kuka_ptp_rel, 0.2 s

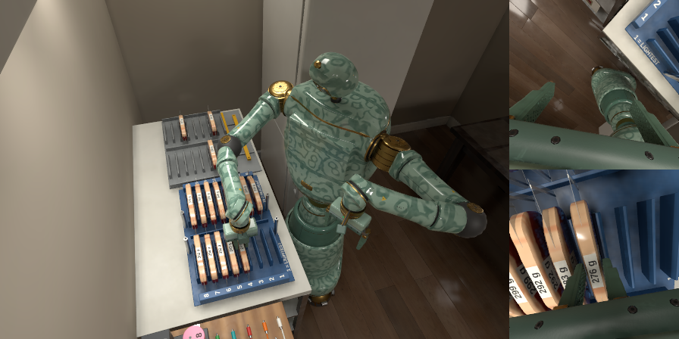R joints 82 3 -81 63 -142 111 -36, 532 5 86, 0 0 -100, -86 51 0, 26. L joints 112 68 -90 131 146 -120 105, 343 276 245, 0 0 -100, 0 -100 0, 110. Torso joints 369. Base. Camera 940 475 1131, -49 -48 -72, -70 71 0

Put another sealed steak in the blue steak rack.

R: PTP_REL {A1 4.08, A2 1.74, A3 0.02, A4 3.36, A5 1.90, A6 3.71, A7 -0.22}
